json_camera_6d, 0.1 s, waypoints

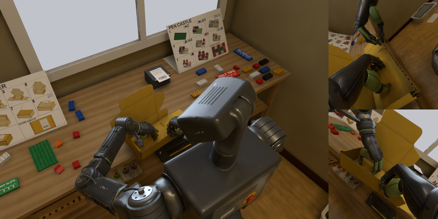R 33 120 1281, -31 61 73, -73 -65 23, 0, tips 16 40 123, 21 53 125, 4 51 124, -13 49 122, -28 50 109. L -80 156 1305, -3 63 77, -83 41 -37, 54, tips 16 -13 125, 21 -81 126, 4 -82 125, -13 -81 122, -27 -84 109. Base. Camera 1082, 0 -68 -73
{"right": {"position": [0.033, 0.120, 1.281], "rotation": [-0.612, 0.460, -0.643, -0.726, -0.649, 0.227], "gripper": 0.000, "thumb": [0.016, 0.040, 0.123], "index": [0.021, 0.053, 0.125], "middle": [0.004, 0.051, 0.124], "ring": [-0.013, 0.049, 0.122], "little": [-0.028, 0.050, 0.109]}, "left": {"position": [-0.080, 0.156, 1.305], "rotation": [0.554, 0.653, -0.516, -0.832, 0.413, -0.371], "gripper": 0.054, "thumb": [0.016, -0.013, 0.125], "index": [0.021, -0.081, 0.126], "middle": [0.004, -0.082, 0.125], "ring": [-0.013, -0.081, 0.122], "little": [-0.027, -0.084, 0.109]}, "base": [0.000, 0.000, 0.000]}

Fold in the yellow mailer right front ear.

{"right": {"position": [0.033, 0.120, 1.280], "rotation": [-0.604, 0.453, -0.655, -0.727, -0.650, 0.221], "gripper": 0.000, "thumb": [0.020, 0.073, 0.104], "index": [0.019, 0.031, 0.114], "middle": [0.005, 0.042, 0.119], "ring": [-0.013, 0.048, 0.122], "little": [-0.028, 0.051, 0.109]}, "left": {"position": [-0.082, 0.150, 1.307], "rotation": [0.584, 0.638, -0.501, -0.811, 0.442, -0.383], "gripper": 0.053, "thumb": [0.016, -0.014, 0.125], "index": [0.021, -0.081, 0.125], "middle": [0.004, -0.082, 0.125], "ring": [-0.013, -0.082, 0.122], "little": [-0.027, -0.084, 0.109]}, "base": [0.001, -0.001, 0.000]}
